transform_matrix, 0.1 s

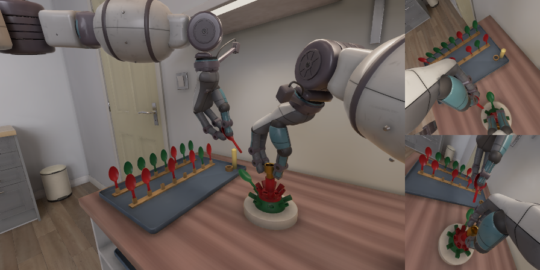R 783 52 125, 0 0 -100, 40 92 0, 24, tips 21 35 153, 34 80 154, 8 80 154. L 773 178 205, 8 -51 -86, -3 -86 51, 0, tips 22 -50 153, 34 -61 154, 10 -64 154. Base. Camera 348 -147 323, 70 68 -23, 68 -73 -7
right matrix: -0.918 0.397 0.001 0.783 0.397 0.918 0.003 0.052 0.000 0.003 -1.000 0.125; gripper: 0.024; thumb: 0.021 0.035 0.153; index: 0.034 0.080 0.154; middle: 0.008 0.080 0.154
left matrix: 0.996 -0.026 0.085 0.773 0.021 -0.861 -0.508 0.178 0.086 0.508 -0.857 0.205; gripper: 0.000; thumb: 0.022 -0.050 0.153; index: 0.034 -0.061 0.154; middle: 0.010 -0.064 0.154
base: 0.000 0.000 0.000

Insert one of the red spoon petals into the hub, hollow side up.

right matrix: -0.918 0.397 0.002 0.783 0.397 0.918 0.002 0.052 -0.001 0.003 -1.000 0.125; gripper: 0.040; thumb: 0.021 0.028 0.153; index: 0.034 0.087 0.154; middle: 0.008 0.087 0.154
left thumb: 0.028 -0.068 0.147; index: 0.031 -0.050 0.149; middle: 0.008 -0.057 0.151
